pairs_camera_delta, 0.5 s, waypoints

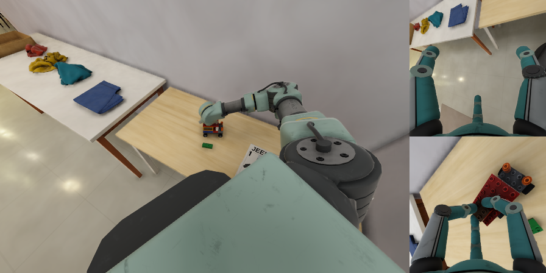R 21 -106 847, 1 -1 100, 0 100 1, 19, tips 0 -10 140, 20 5 144, -21 5 144. L -565 210 171, -9 -23 97, 99 6 11, 142, tips 0 82 147, 71 -41 147, -71 -41 147. Base. Head -35 55. Camera 757, 0 -58 -82

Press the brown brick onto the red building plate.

R: position x=+0 y=+3 z=+4 rotation rx=-0.4 ry=+0.1 rz=+0.0 grip=-15 thumb thumb_x=+0 thumb_y=+6 thumb_z=-4 index index_x=-34 index_y=-8 index_z=-21 middle middle_x=+34 middle_y=-7 middle_z=-21 | L: position x=+0 y=+0 z=+0
